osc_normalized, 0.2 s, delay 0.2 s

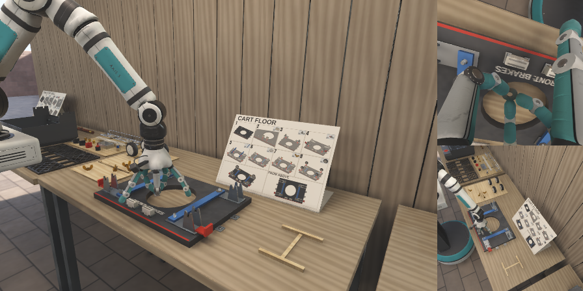R 364 -384 81, 0 1 -100, 61 79 1, 17, tips 0 -16 133, 101 -33 139, 10 14 132, -10 14 133, -94 -30 142. Base. Camera -150 -1007 464, 77 57 -28, 60 -80 1

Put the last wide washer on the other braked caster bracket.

[-0.025, -0.167, -0.062, 0.001, 0.002, -0.010, 0.97, 0.000, 0.000, 0.000, 0.000, 0.000, 0.000, 0.000, 0.000, 0.000, 0.000, 0.000, 0.000, 0.000, 0.000, 0.000, 0.000, 0.000, 0.000]
